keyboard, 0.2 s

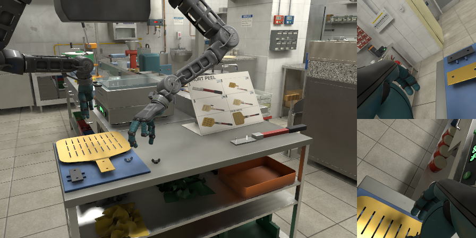R -422 356 1198, 19 85 -48, -30 52 80, 36, tips 15 21 124, 23 72 126, 6 72 125, -10 40 66. L -125 362 882, -6 98 -21, 62 20 76, 65, tips 15 -7 124, 24 -87 125, 6 -87 125, -10 -40 66. Base. Camera 484, 0 30 95, 100 1 0

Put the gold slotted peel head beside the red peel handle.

R> a1 f4 s1 k1 e1 L> a48 f6 s9 i4 e10 l2
